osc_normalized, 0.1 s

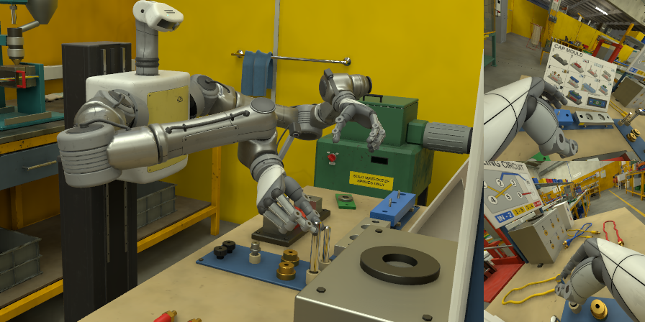R 680 -433 116, 81 -7 -58, -9 -100 0, 3, tips 16 35 134, 17 62 135, 7 47 74, -11 44 65. L 627 52 181, -1 -82 -58, -100 2 0, 71, tips 12 -7 134, 25 -94 136, 7 -95 135, -11 -95 131. Base. Camera 963 -1408 484, -39 89 -24, 91 41 3

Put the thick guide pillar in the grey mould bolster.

[-0.003, 0.023, 0.113, 0.000, 0.000, 0.000, 1.00, 0.000, 0.000, 0.000, 0.000, 0.000, 0.000, 0.000, 0.000, 0.000, 0.000, 0.001, -0.006, 0.000, 0.000, 0.000, 0.000, 0.000, 0.000, -0.37, 0.000, 0.000, 0.000, 0.000, 0.000, 0.000, 0.000, 0.000, 0.000, 0.000, 0.000, 0.000, 0.000, 0.000, 0.000]
